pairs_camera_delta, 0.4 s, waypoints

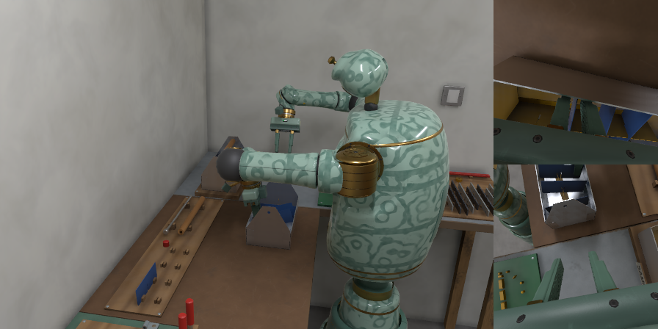R 139 -56 1771, -9 99 -11, -98 -7 18, 38. L 40 182 1574, 20 93 32, 19 -35 92, 16. Base. Camera 786, 1 -93 -37

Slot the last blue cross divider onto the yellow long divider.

R: position x=+0 y=+0 z=+0 | L: position x=-21 y=-51 z=-44 rotation rx=+0.0 ry=+7.4 rz=+3.0 | base forward=+0 left=+0 turn_left=+0.0
